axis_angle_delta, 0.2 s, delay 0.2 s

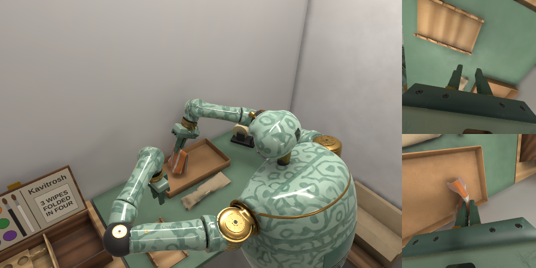R 634 56 125, 5 51 -86, 8 85 52, 5. L 454 282 141, 1 -1 -100, 100 1 1, 31. Base. Camera -262 641 1087, 60 -49 -64, -65 -76 -4

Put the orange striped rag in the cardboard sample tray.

right position: -0.3 -2.6 -1.7; rotation: 0.99 -0.13 -0.02 4.4; gripper: 0.7
left position: 0.0 0.0 0.0; rotation: 0.30 0.81 0.50 0.1
base: 0.0 0.0 0.0
